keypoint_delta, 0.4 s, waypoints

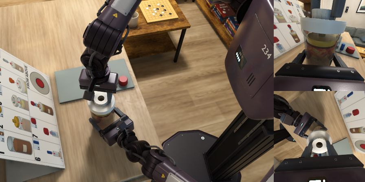R -77 707 446, 0 100 0, -99 0 12, 46. L -77 825 447, -63 20 75, 76 0 65, 85. Base. Camera 884, 5 83 56, 100 -6 0

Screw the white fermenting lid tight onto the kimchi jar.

R500503499489500492513500510 L500499500493502495507502507 B500500500
